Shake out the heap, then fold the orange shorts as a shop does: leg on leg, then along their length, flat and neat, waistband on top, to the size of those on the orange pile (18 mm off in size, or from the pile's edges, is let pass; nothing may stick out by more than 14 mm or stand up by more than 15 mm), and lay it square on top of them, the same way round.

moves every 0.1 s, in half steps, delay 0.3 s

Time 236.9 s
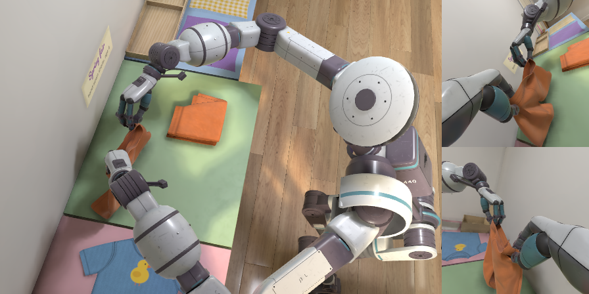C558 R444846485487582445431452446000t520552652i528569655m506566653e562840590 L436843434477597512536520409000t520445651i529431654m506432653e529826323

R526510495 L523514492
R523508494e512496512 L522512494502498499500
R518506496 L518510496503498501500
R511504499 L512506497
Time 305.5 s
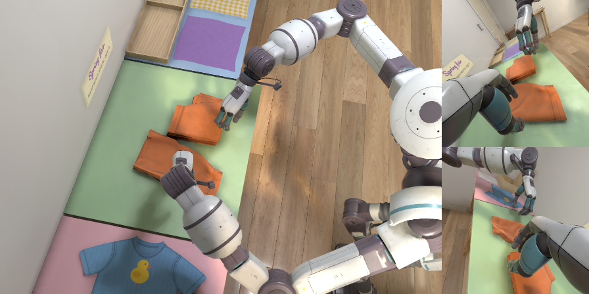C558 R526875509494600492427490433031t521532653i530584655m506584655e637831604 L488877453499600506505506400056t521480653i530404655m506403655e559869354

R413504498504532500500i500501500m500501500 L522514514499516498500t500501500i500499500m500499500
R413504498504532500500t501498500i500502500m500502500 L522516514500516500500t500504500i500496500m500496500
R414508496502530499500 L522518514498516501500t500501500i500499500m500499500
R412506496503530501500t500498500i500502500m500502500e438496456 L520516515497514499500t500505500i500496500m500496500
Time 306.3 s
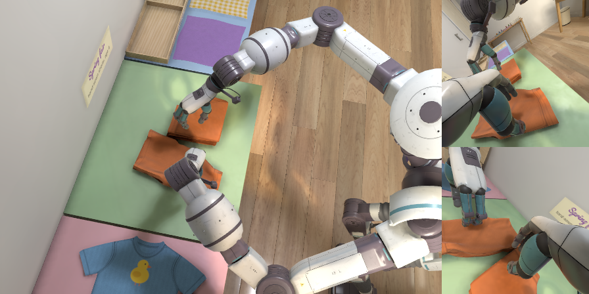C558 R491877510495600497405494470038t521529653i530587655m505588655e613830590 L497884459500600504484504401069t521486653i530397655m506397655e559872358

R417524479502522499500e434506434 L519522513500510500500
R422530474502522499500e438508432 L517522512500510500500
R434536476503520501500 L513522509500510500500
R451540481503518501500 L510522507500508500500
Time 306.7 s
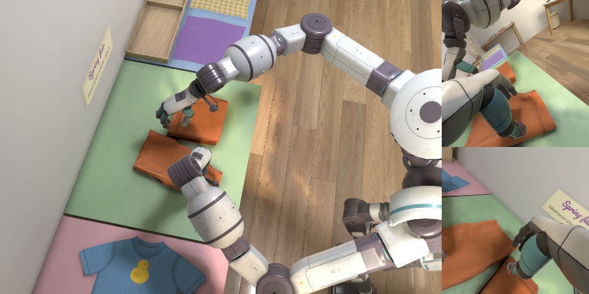C558 R478878509496600499401495486039t521528653i530588655m505588655e601829579 L501887462500600503476503403076t521490653i530394655m506394655e560874360

R469546486501516502500 L506524504500506500500
R485554491501512502500 L503528503
R496558495e496524491 L501528502
R499542498 L500520500
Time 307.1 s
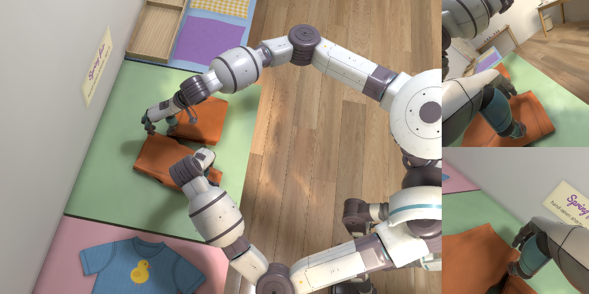C558 R463886504497600500400497502039t521528653i530588655m505588655e590832567 L504892464500600503469503405076t521490653i530394655m506394655e560876361

hold
hold
hold
hold
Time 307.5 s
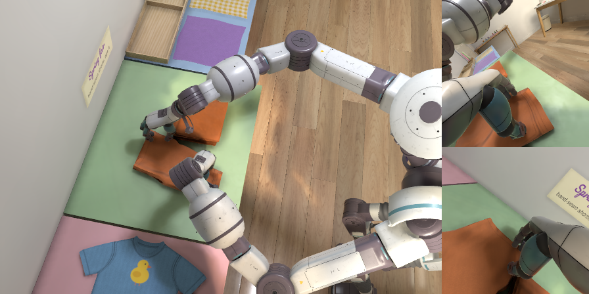C558 R462895503497600500400497506039t521528653i530588655m505588655e589836564 L504897464501600503468503405076t521490653i530394655m506394655e561879361

R500506500 L500502500
R500508500 L500506500
R500512500 L500508500
R500512500 L500510500
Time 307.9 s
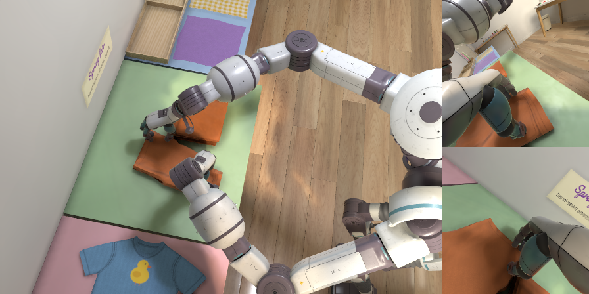C558 R462895503496600500400496506039t521528653i530588655m505588655e589836564 L504897464501600503468503405076t521490653i530394655m506394655e561879361

R502514499 L500510500
R502514499 L500512500
R500514500 L500512500
R500514500 L501512502
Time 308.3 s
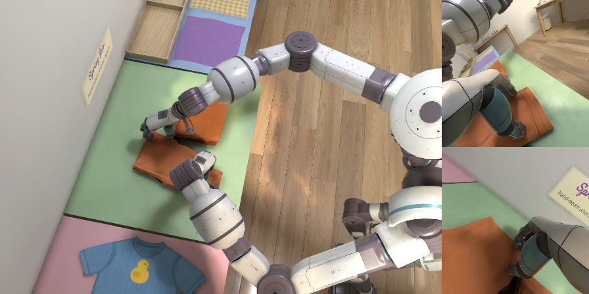C558 R462897503496600500400496506039t521528653i530588655m505588655e589837564 L504898464501600503468503405076t521490653i530394655m506394655e562879361

R500512500 L500510500
R500510500 L500508500
Rt500499500
R500508500m501501500 Lt501500500
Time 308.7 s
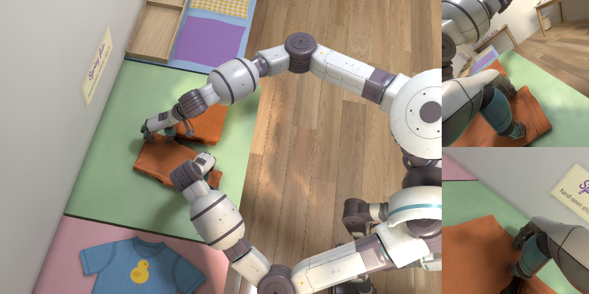C558 R462900503496600500400496506039t521528653i530588655m506588655e589839564 L504901464501600503468503405076t521490653i530394655m506394655e562880361

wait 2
Rm500501500 Li499500500
hold
Ri499500500 L498502501
Rt501498501m499501500
hold
Lt501499501
Rm500501500
Rt501498500
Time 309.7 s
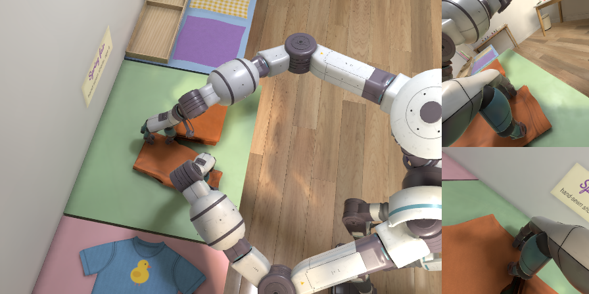C558 R462900503496600500400496506039t521528653i529588655m506588654e589839564 L504901464500600503468503405076t521490653i529394655m506394655e563881361

R502508499 L501504497
R504508494 L504504494t500499500i500501500m500501500
R508506490500498500500t501497500i501500500m500501501 L509504491499498498500t500495500i500504500m500503500
R510506484 L513504490t501491499i500506500m500504499
R512506483500498500500 L515504489500496500500
R513504481500496500500 L516504488500496500500i500504500m500504500
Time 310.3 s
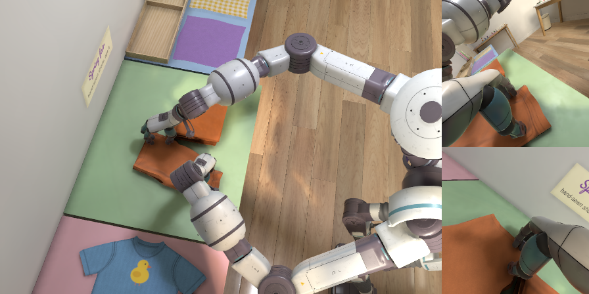C558 R462900503496600500400496505039t521529653i529588655m506589654e589839564 L505901463500600503468503405075t521489654i529394655m506394655e563881361

R515504480e502496504 L517504485500496500500i500504500m500504500
R515506480500496500500t501497501e502496504 L519504484m500504500e512502473
R517504479e502498504 L522502485502496499500m500503500
R519504478500496500500m501500500e504502505 L524502485501496497500
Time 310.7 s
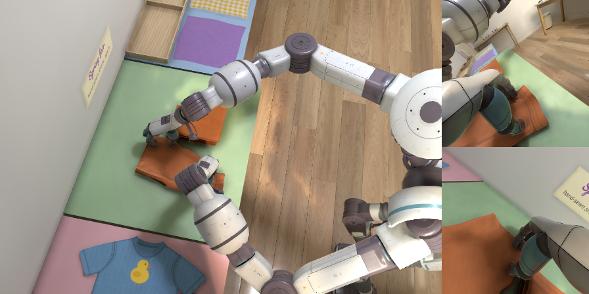C558 R465900499497600500400497503040t521528653i530588655m506589655e589839564 L508901461500600502470502404062t521481653i529400655m506399654e564882357

R519506478e504502505 L524504485499496498500m500502500
R519506478498496501500 L523502483500496500500t501500500
R521506479 L523504483500496500500
R523506478499496498500 L526502484500496500500
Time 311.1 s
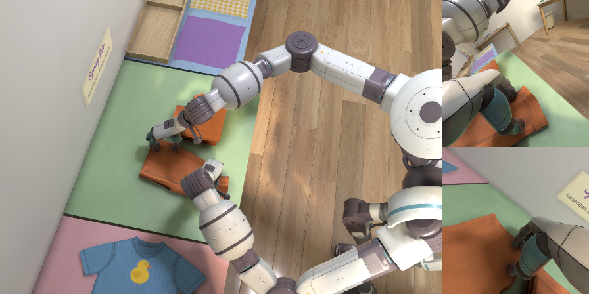C558 R468900495496600501400496501040t521528653i530588655m506589655e589839565 L512901458501600503473503404059t521481653i529402655m506402654e567883352

R523506478t502497500m499500500 L526502486499496498500
R523506478500496500500 L526502484501496497500i501502500
R522506481 L526502484501496497500t500501501
R525504482 L526502486
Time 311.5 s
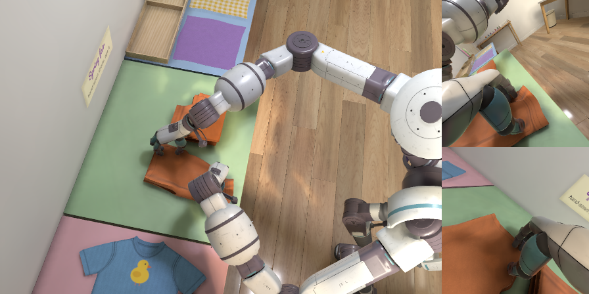C558 R472900491497600500400497498040t521528653i530588655m506588655e590839566 L517901455500600502476502403058t521481653i529402655m506403654e570884347

R523504483499498498500t501497501 L525504488500498500500t501500500m500501500
R523506483e505496506 L525504488500498500500
R522506485500498500500 L525504488
R525504486500498500500 L524502489501498497500
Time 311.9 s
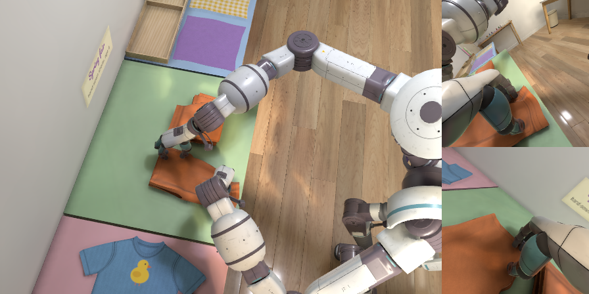C558 R477900487496600500400496497040t522527653i530588655m506588654e591840567 L522901452500600502478502402059t520482653i530403655m506403654e573885342

R524506489 L522504490
R522506490 L523504492500498500500
R521504493 L521502493
R519504493500498500500t500498500 L519502493
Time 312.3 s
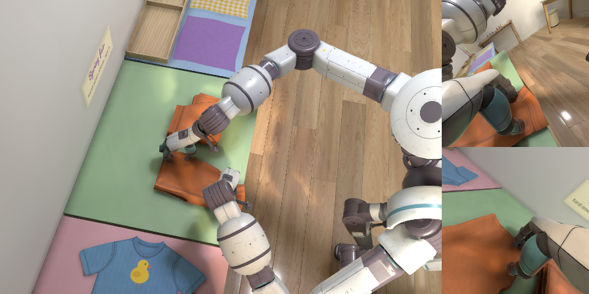C558 R481900484496600500400496495040t522527653i530588655m506588654e592839568 L527901450500600502480502402058t520481653i530403655m506404654e576886338

R517506494 L515504495
R515506495m501501500 L514504496
R512504497 L512502497
hold
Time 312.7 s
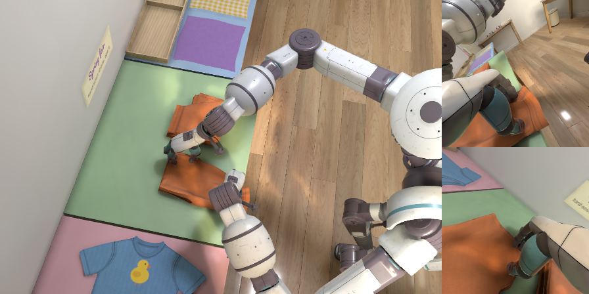C558 R485900483496600500400496495040t522527653i530588655m506588654e593839570 L531901448500600502480502402058t520481653i530403655m506404654e578886335

hold
hold
Rm499500501
Rt500497501 Lt501502501i500498500m500497501
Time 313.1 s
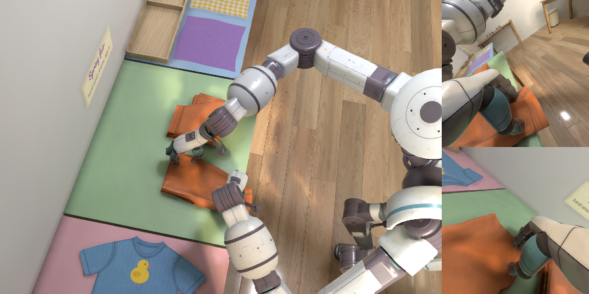C558 R487900482496600500400496494040t522528653i530588655m506589654e594840570 L533901448500600502480502402058t520482653i530403655m506404654e579887334

Lt501508501i500492500m500491501
Lt501512500i500488500m500487500
Lt501511500i500489500m500488500
Rm500501500 Lt501509499i500492499m500491499
Lt501507499i500495499
Rm500501499 Lt501506500
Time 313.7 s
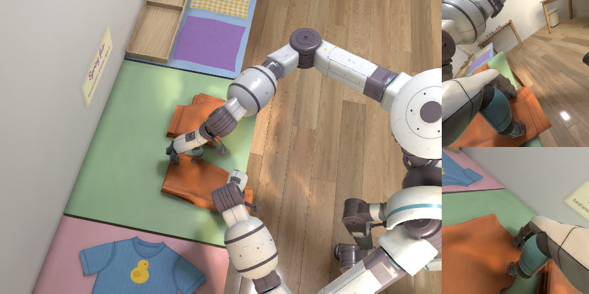C558 R487900482496600500400496494040t522528654i530588655m506588655e594840570 L533901448500600502480502402075t521489653i530394655m506394655e579887334

hold
Rt500497500
Lt500501500i500501500m500499500
Lt500495501i500505501m500501501
Lt500490501i500508501m500503501
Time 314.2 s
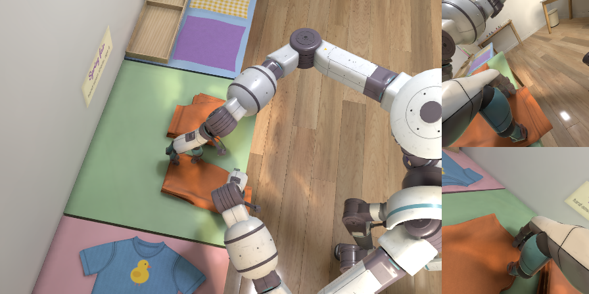C558 R487900482496600500400496494040t522528653i530588655m506589654e594840570 L533902448500600502480502402089t521496653i530388654m506387654e579887334

Lt500488500i500509500m500504500
Rt500498500m501500501 Lt500490500i500506500
Li500504500m500504500
Li500503500m500504500
Lt500498499
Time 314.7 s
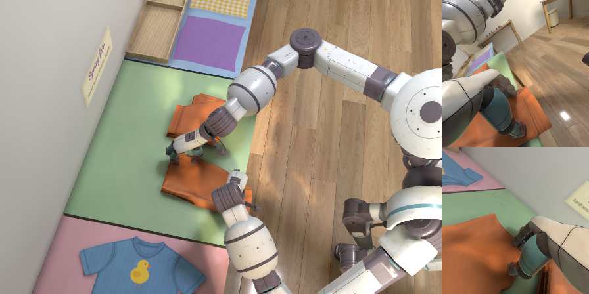C558 R487900482496600500400496494040t521527653i530588655m506589654e594840570 L533901448500600502480502402074t521488654i530396655m506391654e579887334

Lm500502500
Rm499500500 Lm500502500
Lm500503500
Li500501500
Rm500501500 L500500500t500499500
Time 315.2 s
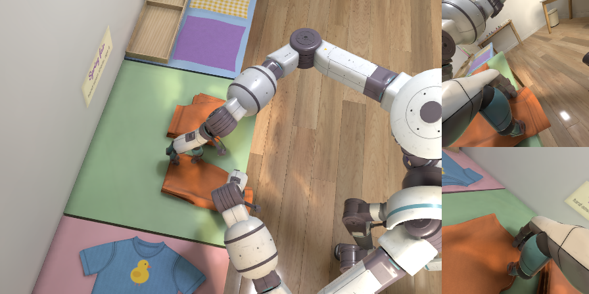C558 R487900482496600500400496494040t521527653i530588655m506588655e594840570 L533902448500600502480502402068t521485653i530399654m506395654e579887334

R500488500 L500486500
R500468500t499498500e499478503 L500468500i500501500
R500456500500498500500e500472504 L500460500504496498500t500501500i500499500m500499500
R501456502500492500500t500501500e504476509 L500466500506494499500i500499500m500501500
R503466503500486500500m500499500e508484512 L501478497509490500500t500505500i500495500m500497500
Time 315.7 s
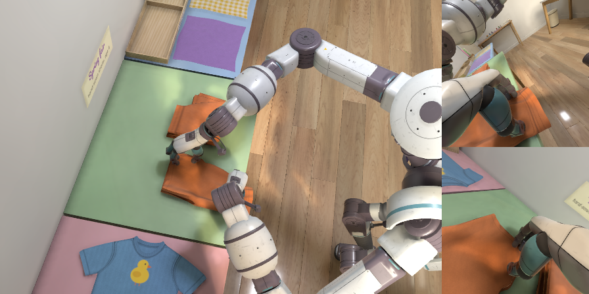C558 R487899482497600500400497494041t521527653i530588655m506589655e594839570 L533900448500600502480502402066t521485653i530399655m506397654e579886334

R503468505498482501500e512484516 L501484497514486502500t500501500i500499500m500501500
R503472507498478501500 L501486497518482501500t500504500i500496500m500497500
R507474510500474500500t500501500 L503488497519480502500t501500500i500499500m500499500
R510476513500474500500 L503488497519480502500t501503500i500496500m500496500
